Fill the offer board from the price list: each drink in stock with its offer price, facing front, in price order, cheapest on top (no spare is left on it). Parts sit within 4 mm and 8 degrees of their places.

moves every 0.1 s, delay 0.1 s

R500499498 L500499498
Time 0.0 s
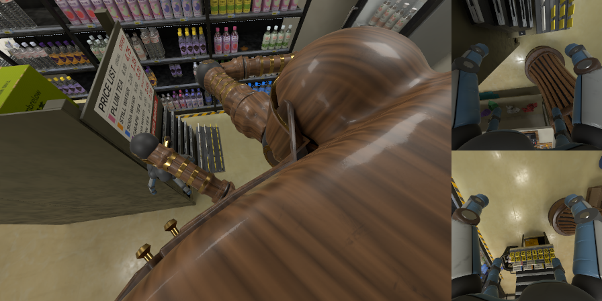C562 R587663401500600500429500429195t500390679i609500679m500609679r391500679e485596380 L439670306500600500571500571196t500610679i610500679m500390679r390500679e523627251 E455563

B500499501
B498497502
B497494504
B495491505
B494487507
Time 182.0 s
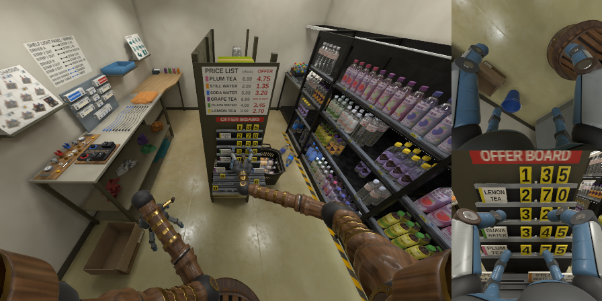C543 R527686436500510600570571493120t500430679i569500679m500569679r431500679e607642310 L411717332500600500600500500196t500610679i610500679m500390679r390500679e481669258 E500543

R520530485501500499500
R516526490501500500500
R510518495501500500500
R505511498501501500500
R501505499
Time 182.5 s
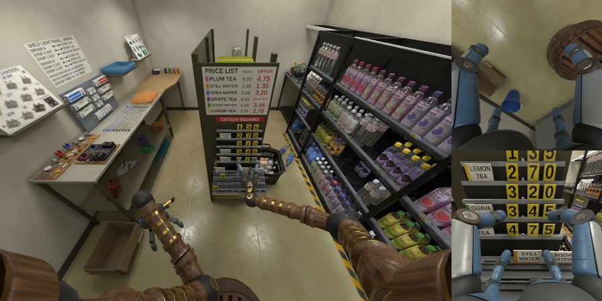C543 R537701429499508600571571495120t500430679i569500679m500569679r431500679e610646303 L411717332500600500600500500196t500610679i610500679m500390679r390500679e481669259 E500543

hold
hold
hold
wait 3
R499498499
hold
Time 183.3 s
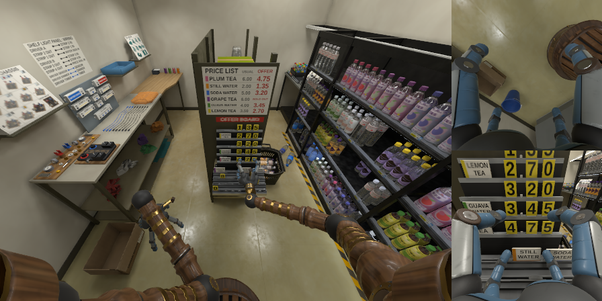C543 R537703429500507600571571495120t500430679i569500679m500569679r431500679e609647302 L411717332500600500600500500196t500610679i610500679m500390679r390500679e481669258 E500543

hold
hold
R499503504
R499507509501499499500
R499507509
R500504506t500503500i497500500m500497500r503500500
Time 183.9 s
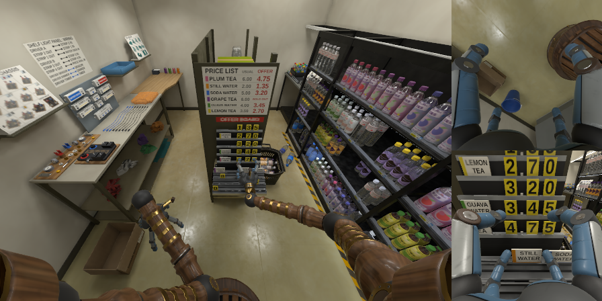C543 R537705432500506600571570496120t500430679i569500679m500569679r431500679e607647304 L411717332500600500600500500196t500610679i610500679m500390679r390500679e481669259 E500543

R499502502t500505500i495500500m500495500r505500500
Rt500508500i492500500m500492500r508500500
R500500499t500511500i489500500m500488500r511500500
R500500499t500512500i488500500m500488500r512500500
Rt500512500i488500500m500501500r499501500
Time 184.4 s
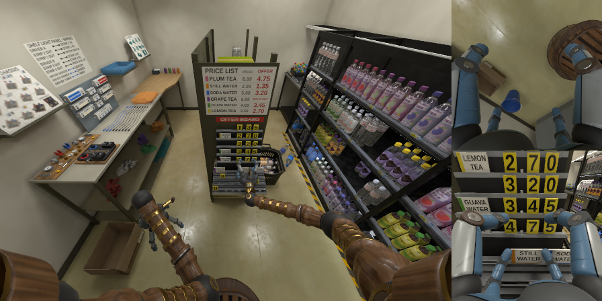C543 R537706433500507600571570496104t500440679i560500679m501563679r436499679e605647305 L411717332500600500600500500196t500610679i610500679m500390679r390500679e481669259 E500543

R499499499500500500500t500499500i499500500m498496499r504502499
Rt500499499i498500499m498492498r508502498
Rt500499499i498500499m498490498r510502498
R500499499
hold
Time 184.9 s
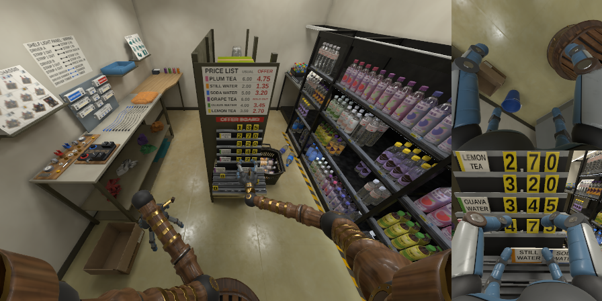C543 R537706433500507600571570495097t500445678i553500678m503561679r439496679e605647305 L411717332500600500600500500196t500610679i610500679m500390679r390500679e481669258 E500543

hold
hold
R499499496503500500500
R499498494506500500500
R499495494505500500500
R500492496503500500500
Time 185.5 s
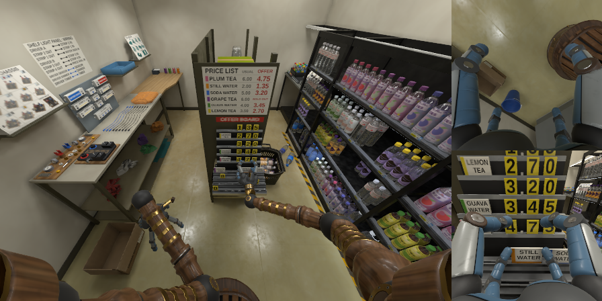C543 R537705432500501600571570500096t500446678i551500678m504561678r439496678e604649304 L411717332500600500600500500196t500610679i610500679m500390679r390500679e481669258 E500543

R500491498
R499489499
R498484499
R498478500501500500500
R496468502
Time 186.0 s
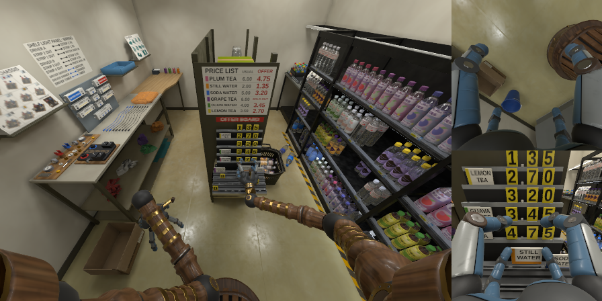C543 R537698431500500600571571500096t500446678i551500678m504561678r439496678e608647304 L411717332500600500600500500196t500610679i610500679m500390679r390500679e481669258 E500543

R493461504501500500500
R490457506
R487455509501500500500
R484456511
R482457514502500500500
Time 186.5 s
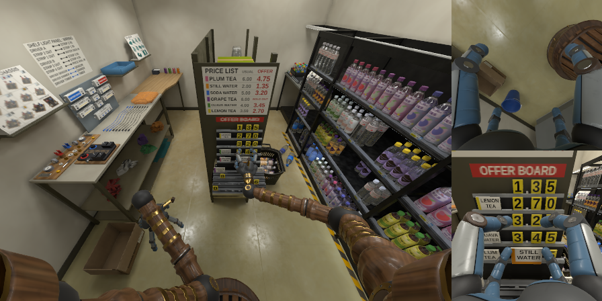C543 R532678435500499600571571501095t500446678i551500678m504561678r439496678e611642307 L411717332500600500600500500196t500610679i610500679m500390679r390500679e481669258 E500543

R480458515
R478459516
R478461518
R477463519501500500500
R476464520
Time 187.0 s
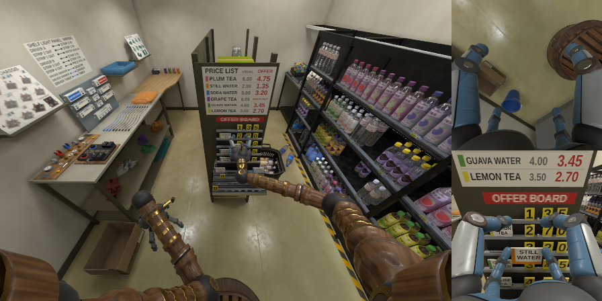C543 R521656445500498600571571502095t500446678i551500678m504561678r439496678e607635317 L411717332500600500600500500196t500610679i610500679m500390679r390500679e481669258 E500543

R475466521501500500500
R475467523
R474469525
R473471527501500500500
R474475528
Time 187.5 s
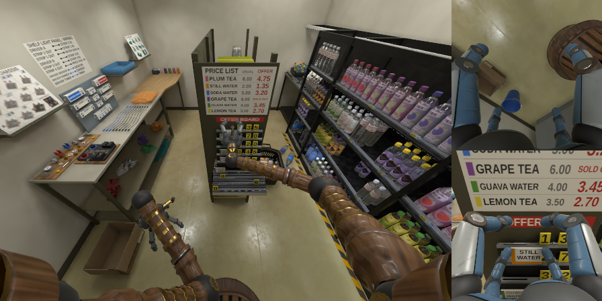C543 R508639458500497600571571502095t500446678i551500678m504561678r439496678e595626330 L411717332500600500600500500196t500610679i610500679m500390679r390500679e481669258 E500543

R479484526
R485491523501499500500
R491499516501499500500
R497502509
R500502503
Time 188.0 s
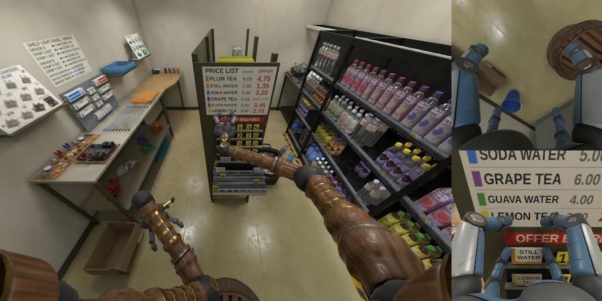C543 R499634471500495600571570503095t500446678i551500678m504561678r439496678e581619338 L411717332500600500600500500196t500610679i610500679m500390679r390500679e482669258 E500543

R501500500
hold
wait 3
R501499498
hold
hold
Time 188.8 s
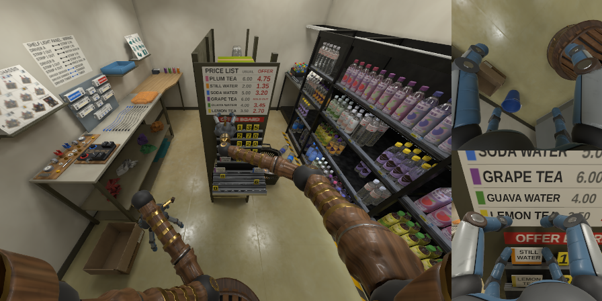C543 R499634472500495600571570504095t500446678i551500678m504561678r439496678e581619338 L411717332500600500600500500196t500610679i610500679m500390679r390500679e481669258 E500543

hold
hold
R500501499501500500500
R500503500
R500504501501500500500
R500504501
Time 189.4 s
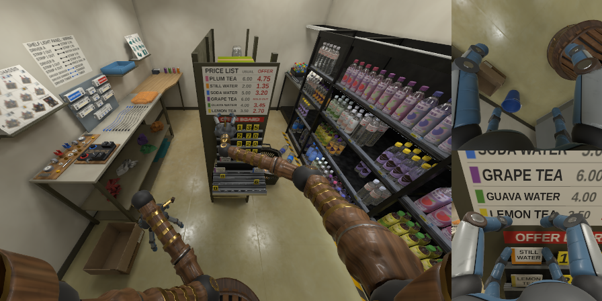C543 R499635472500494600571570504095t500446678i551500678m504561678r439496678e580619338 L411717332500600500600500500196t500610679i610500679m500390679r390500679e481669258 E500543

R500504500
R500504499
R500506498
R500507498
hold
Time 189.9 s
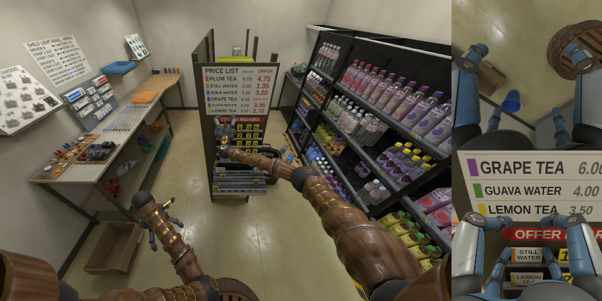C543 R499639473500494600571570505095t500446678i551500678m504561678r439496678e579620338 L411717332500600500600500500196t500610679i610500679m500390679r390500679e481669258 E500543

hold
Rm496492499
R500499498
hold
hold
Rt500496500i505500500m496497499r503504499
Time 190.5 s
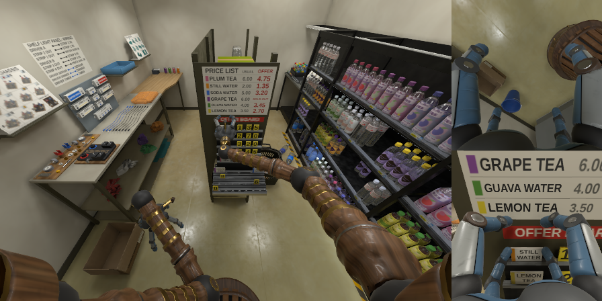C543 R499639473500494600571570505095t500446678i551500678m504561678r439496678e578621338 L411717332500600500600500500196t500610679i610500679m500390679r390500679e481669258 E500543

R500498497t500489501i513500501m496504500r496504500
R500496494t500485501i518500501m496509500r491504500
R501496490t500496501i506500501m496500501r500504501
R506500485t500496500i505500500m498503500r497501500
R513506480499500500500t500497500i504500500m500504500r497500500
R521515477t500495500m500505500r495500500e524510488
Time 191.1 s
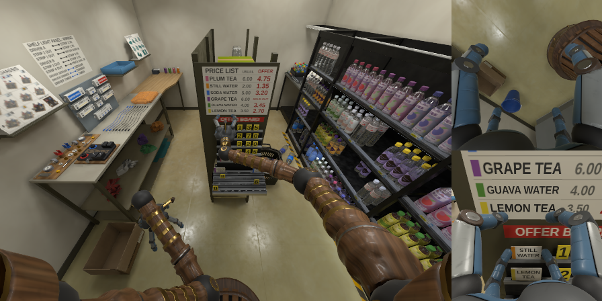C543 R500639469500494600571570504110t500435679i565500679m500565679r435500679e582622336 L411717332500600500600500500196t500610679i610500679m500390679r390500679e482669258 E500543

R528522476499500500500
R531527475498500500500
R532529476
R532530477499500500500
R531530477499501500500
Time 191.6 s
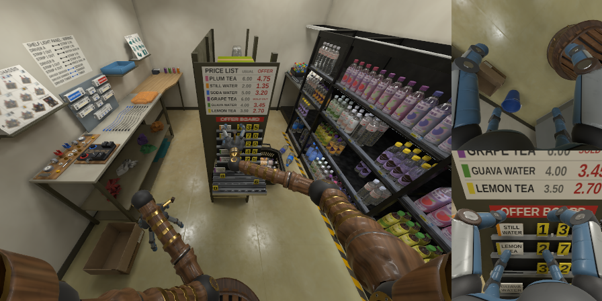C543 R514651456499497600571571502119t500430679i569500679m500569679r431500679e597629327 L411717332500600500600500500196t500610679i610500679m500390679r390500679e481669258 E500543

R531530478499501500500
R531531479499500500500
R532531479498500500500
R532531479
R531531480499500500500
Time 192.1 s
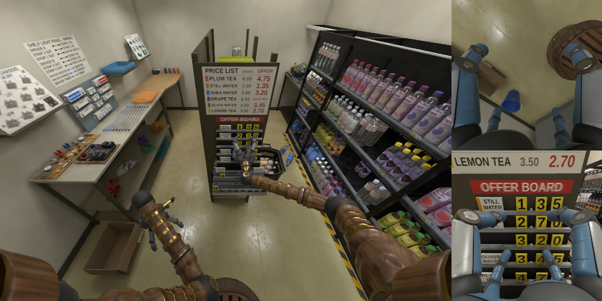C543 R533670444500500600571571500119t500430679i569500679m500569679r431500679e612638310 L411717332500600500600500500196t500610679i610500679m500390679r390500679e481669258 E500543

R531532481498500500500
R531531481
R531532481498500499500
R530533482
R530532484498500500500
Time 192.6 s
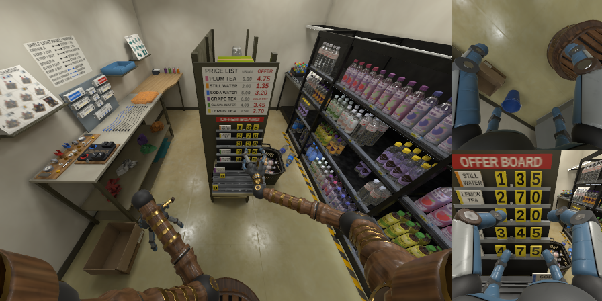C543 R548687435499503600571571498119t500430679i569500679m500569679r431500679e619641300 L411717332500600500600500500196t500610679i610500679m500390679r390500679e481669258 E500543

R525529487
R519523491498501500500
R512516495
R506510499498500500500
R502505500
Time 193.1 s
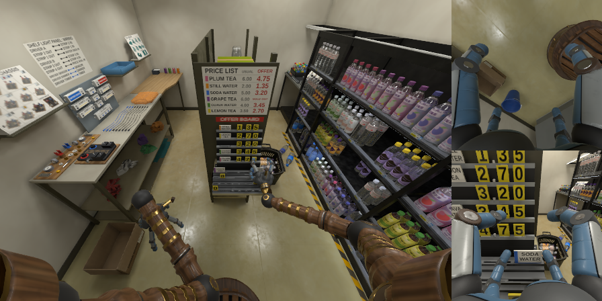C543 R561701429500506600571571496119t500430679i569500679m500569679r431500679e623643294 L411717332500600500600500500196t500610679i610500679m500390679r390500679e481670259 E500543

hold
hold
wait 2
R499498499
R498498499
hold
